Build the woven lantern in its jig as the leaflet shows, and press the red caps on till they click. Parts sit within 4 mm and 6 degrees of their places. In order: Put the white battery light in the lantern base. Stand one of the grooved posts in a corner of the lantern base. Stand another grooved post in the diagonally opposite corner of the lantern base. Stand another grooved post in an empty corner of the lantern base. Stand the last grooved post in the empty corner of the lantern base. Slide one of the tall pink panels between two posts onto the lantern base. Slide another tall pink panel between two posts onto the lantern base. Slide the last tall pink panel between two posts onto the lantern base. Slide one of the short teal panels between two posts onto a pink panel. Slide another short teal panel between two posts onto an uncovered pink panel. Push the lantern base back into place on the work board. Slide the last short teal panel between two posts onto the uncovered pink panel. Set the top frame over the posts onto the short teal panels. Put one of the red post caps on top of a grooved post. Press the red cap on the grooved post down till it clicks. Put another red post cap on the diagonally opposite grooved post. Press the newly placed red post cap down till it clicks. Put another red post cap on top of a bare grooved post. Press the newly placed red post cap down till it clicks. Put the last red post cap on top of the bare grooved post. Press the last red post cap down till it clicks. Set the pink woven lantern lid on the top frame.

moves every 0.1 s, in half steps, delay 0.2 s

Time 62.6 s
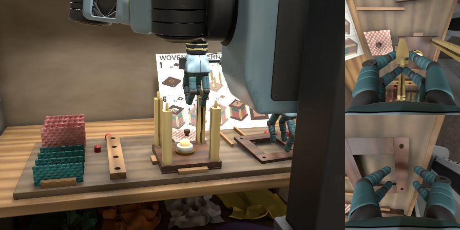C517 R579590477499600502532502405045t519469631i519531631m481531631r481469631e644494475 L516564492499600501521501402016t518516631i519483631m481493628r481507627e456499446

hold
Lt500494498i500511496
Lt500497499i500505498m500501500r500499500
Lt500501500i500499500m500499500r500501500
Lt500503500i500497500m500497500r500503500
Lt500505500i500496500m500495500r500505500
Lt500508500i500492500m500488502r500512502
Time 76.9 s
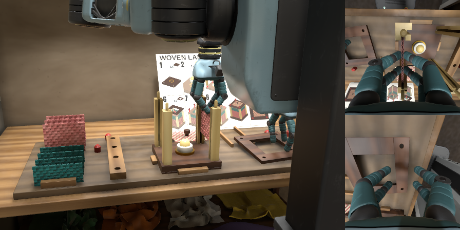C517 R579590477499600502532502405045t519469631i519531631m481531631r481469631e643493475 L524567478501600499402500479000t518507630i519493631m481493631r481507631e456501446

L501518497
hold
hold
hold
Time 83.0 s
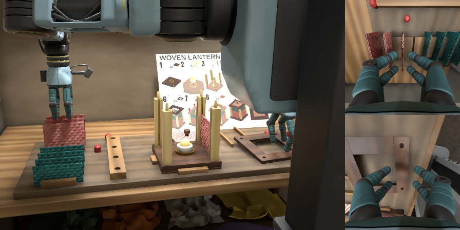C517 R579590477499600502532502405045t519469631i519531631m481531631r481469631e643493476 L422573488500600500520500402018t518517631i519483631m481483631r481517631e436503413

L501528497t500495498i500509497m500508497r500492497
Lt500501500i500499500m500499500r500501500
Lt500501501m500498501r500501501
Lt500498501i500502501m500502501r500498501
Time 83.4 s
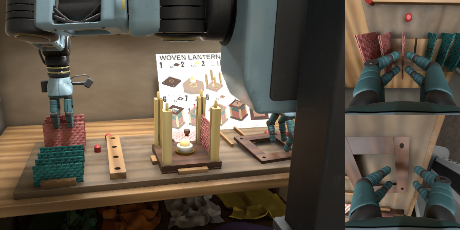C517 R579590477499600502532502405045t519469631i519531631m481531631r481469631e643493476 L422580488500600500521500402009t518513630i519488630m481488630r481512630e436504415

Lt500497501i500503501m500503501r500497501
Lt500495500r500496500
Lt500495500i500504500m500504500r500496500
Lt500495500i500505500m500505500r500495500
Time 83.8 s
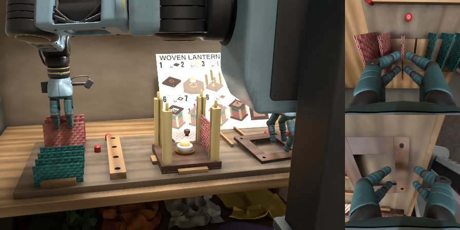C517 R579590477499600502532502405045t519469631i519531631m481531631r481469631e643493475 L422580487500600500521500402006t518512631i519489631m481489631r481511631e436505415

L504498498t500495500m500505500
Lt500497499i500504498m500504498r500496498
Lt500492496i500512494m500513494r500488494
Lt500487492i500520488m500520488r500480488
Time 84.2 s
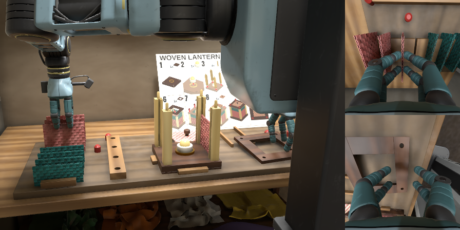C517 R579590477499600502532502405045t519469631i519531631m481531631r481469631e643493476 L422580488500600500521500402001t518508632i519491632m481491632r481509632e436505415

Lt500486492i500522487m500522487r500479487
Lt500487493i500521488m500521488r500480488
Lr500480489
hold
hold
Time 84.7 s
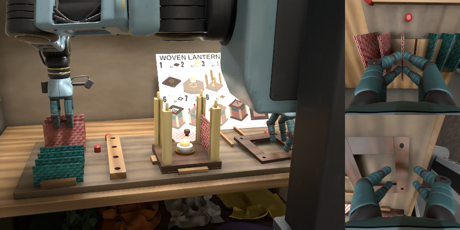C517 R579590477499600502532502405045t519469631i519531631m481531631r481469631e643493476 L422580488500600500521500402000t518507630i519493630m481493631r481507630e436505415

L504476498
L511454499
L535426499
L564408499
L591402502
L609402502
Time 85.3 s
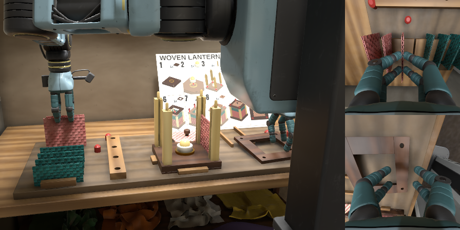C517 R579590477499600502532502405045t519469631i519531631m481531631r481469631e643493476 L424574488500600501521500402000t518507630i519493630m481493631r481507630e436503413

L618406502
L620406502e507474519
L620408502e509472529
L622408501e512468536
